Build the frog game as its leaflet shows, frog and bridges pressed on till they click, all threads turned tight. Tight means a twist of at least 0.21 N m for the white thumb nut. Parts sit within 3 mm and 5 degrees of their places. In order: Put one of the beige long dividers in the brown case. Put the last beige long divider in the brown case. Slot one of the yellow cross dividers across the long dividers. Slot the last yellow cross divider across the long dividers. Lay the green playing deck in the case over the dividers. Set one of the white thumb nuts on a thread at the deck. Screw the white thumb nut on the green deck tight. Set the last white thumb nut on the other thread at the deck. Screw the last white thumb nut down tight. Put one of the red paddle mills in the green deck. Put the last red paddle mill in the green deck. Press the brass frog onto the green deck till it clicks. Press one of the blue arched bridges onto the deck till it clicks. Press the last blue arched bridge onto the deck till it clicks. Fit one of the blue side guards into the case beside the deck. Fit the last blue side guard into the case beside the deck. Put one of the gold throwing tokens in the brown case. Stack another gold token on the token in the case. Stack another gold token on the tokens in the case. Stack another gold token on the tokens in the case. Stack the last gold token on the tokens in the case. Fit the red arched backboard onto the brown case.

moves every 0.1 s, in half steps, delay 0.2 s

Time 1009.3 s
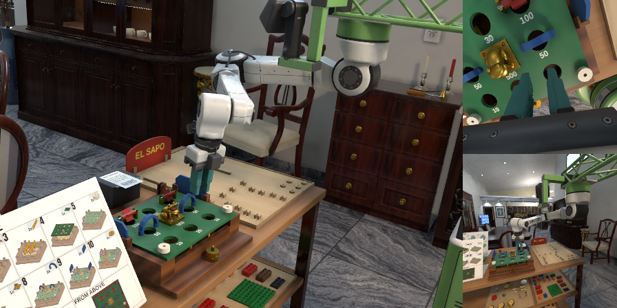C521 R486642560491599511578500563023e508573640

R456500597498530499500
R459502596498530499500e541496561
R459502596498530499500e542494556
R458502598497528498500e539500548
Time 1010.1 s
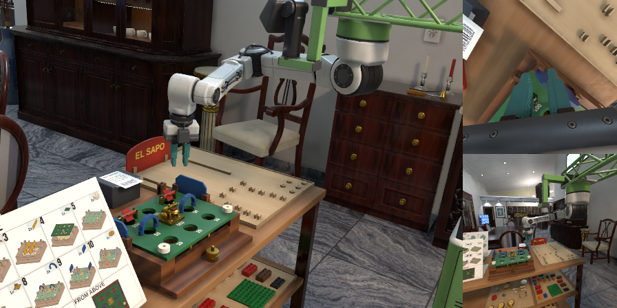C521 R468642603498600508597500523023e526573664

R456504597497530501500e521504519
R458504598497530501500e520500518
R458502598497530501500
R457500595497528501500
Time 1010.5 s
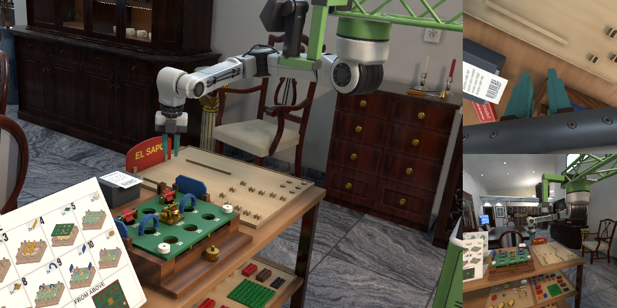C521 R459643624500600506600500500023e531574669

R457502595497528501500
R456504597497530501500e494502494
R456502597499530502500e492498491
R457502595498530503500e485498487
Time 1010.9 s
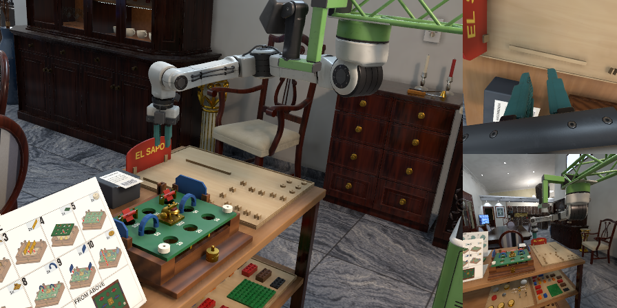C521 R451644646502600503598499478023e531575669

R458504593498528503500
R458504589499528502500
R461510579499524502500
R472518557499518502500
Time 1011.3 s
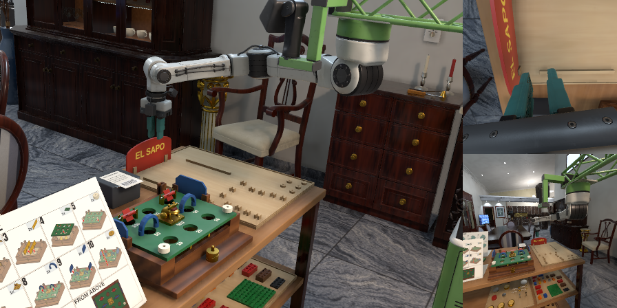C521 R442645667501600501591500458023e526576664

R485520535501512503500
R492514514
R497506505
hold
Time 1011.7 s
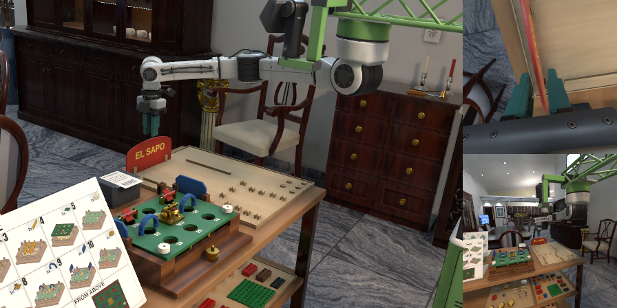C521 R437648678500600500584500447023e520578658

hold
hold
hold
R500520500
R498540499
